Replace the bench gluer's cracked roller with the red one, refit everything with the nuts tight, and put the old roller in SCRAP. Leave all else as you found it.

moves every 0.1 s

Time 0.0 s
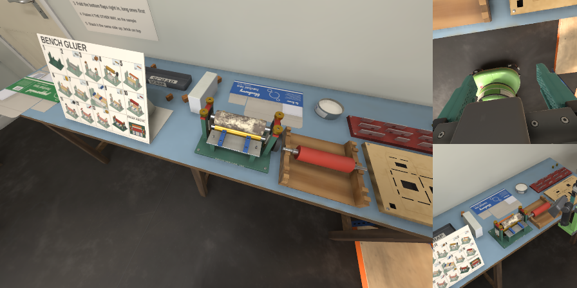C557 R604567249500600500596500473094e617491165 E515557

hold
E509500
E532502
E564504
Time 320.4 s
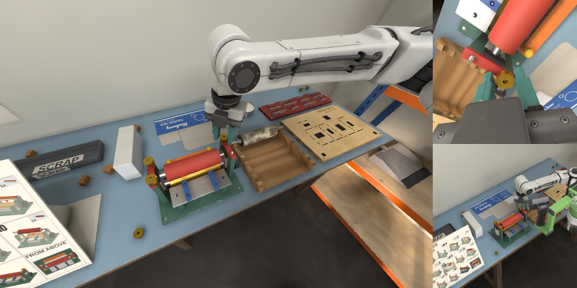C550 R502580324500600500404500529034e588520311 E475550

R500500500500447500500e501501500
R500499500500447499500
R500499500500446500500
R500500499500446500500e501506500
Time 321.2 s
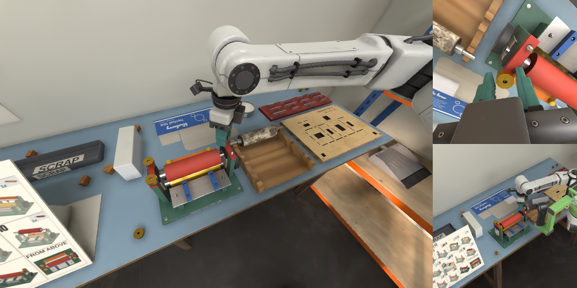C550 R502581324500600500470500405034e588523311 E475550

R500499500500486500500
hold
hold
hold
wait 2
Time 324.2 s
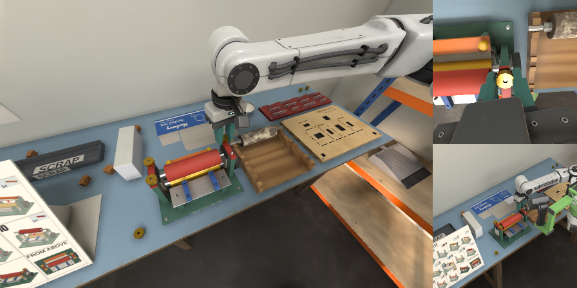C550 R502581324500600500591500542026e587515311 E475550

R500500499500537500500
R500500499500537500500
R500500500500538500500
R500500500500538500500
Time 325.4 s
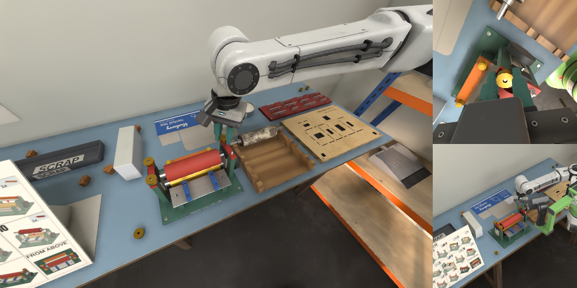C550 R502581324500600500591500459024e587512310 E475550

R500500500500510500500
R500500500500519500512e500494499
R500500500500517500500
hold
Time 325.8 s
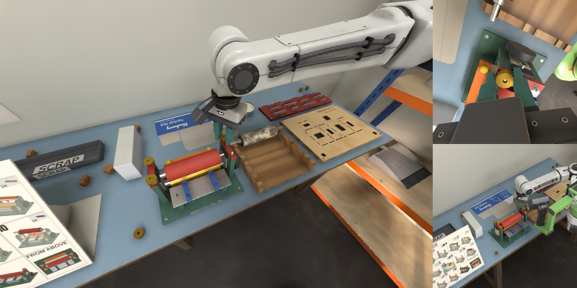C550 R502581324500600500583500444031e587511310 E475550

hold
R500499500501501500500
hold
hold
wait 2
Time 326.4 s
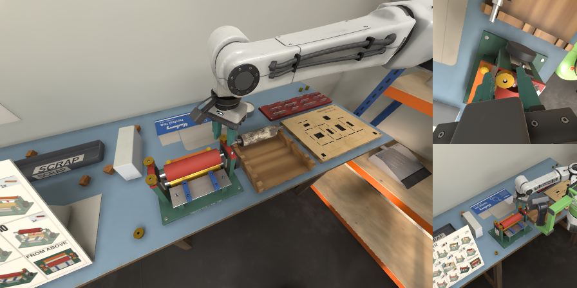C550 R502581324500600500582500443036e587511310 E475550

R500493499
R499486498500499500503
R494483494500497500500
R489484489500494500500
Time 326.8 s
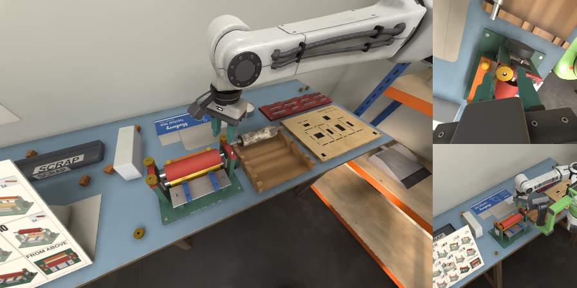C550 R501576323500600501583501444039e586508310 E475550

R484485485500490500500
R481487481500484500500
R474487475499475500500
R468487469499467499500e468494508
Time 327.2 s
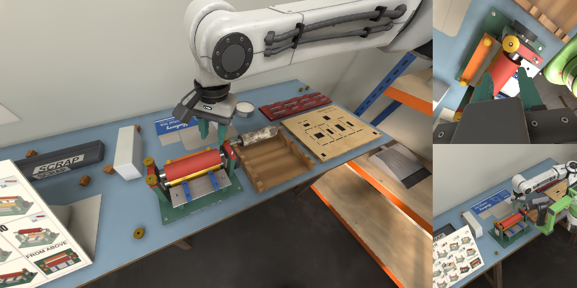C550 R493570315500600500594500466039e579506312 E475550

R462488464500460500500e459497509
R458490460500455500500e454500509
R456495458500453500500e447503507
R455499457500453500500e445506505
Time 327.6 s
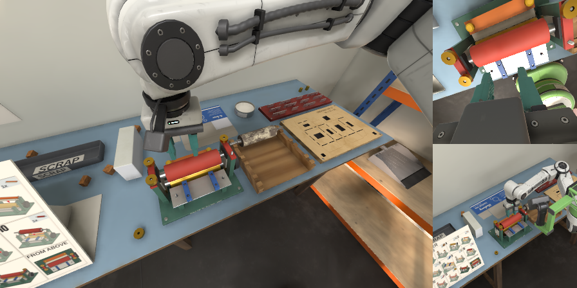C550 R475567299500600500596500529039e559505316 E475550

R456505458500453500500e443511502
R457511459500453500500e443515499
R459519460499453500500e445519496
R461527463499453501500e450523494
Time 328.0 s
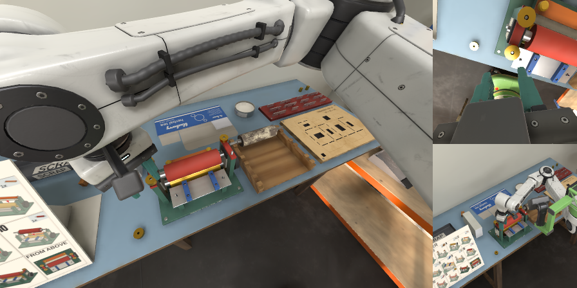C550 R457571281500600500555500584039e535511316 E475550

R467537468500453501500e455528492
R473545473500454501500e462531491
R480548481500458500500e473532493
R487546488500463500500e482528495
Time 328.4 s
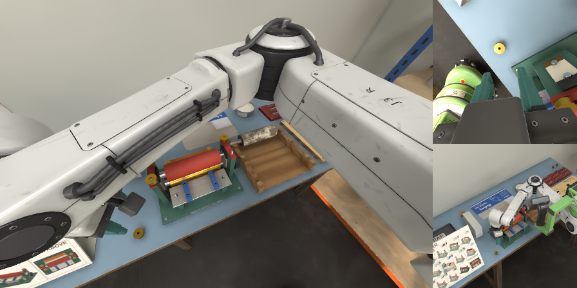C550 R444589270501600500491500600039e519524312 E475550

R493540494500473501500
R497534497500483501500
R499525499500491501500
R500519499500496500500
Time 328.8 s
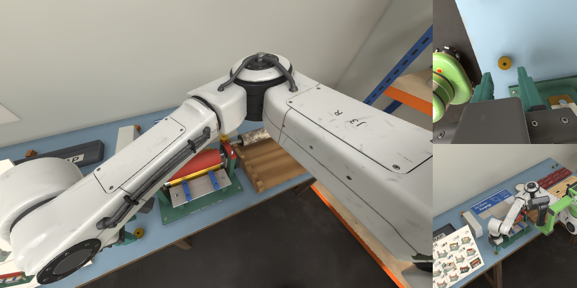C550 R442604268500600500463500593039e516533311 E475550

R500510500
R500503500
hold
hold
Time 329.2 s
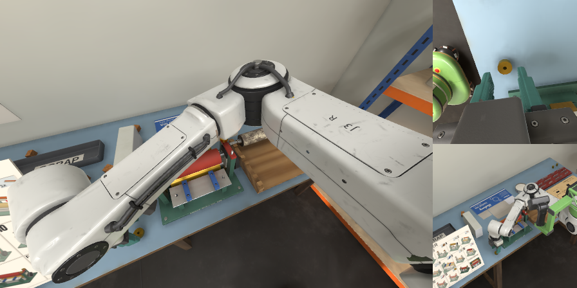C550 R442606268500600500462500592039e515534311 E475550

R500506500
R500513500
R500517500e500508499
R500518500e500507499
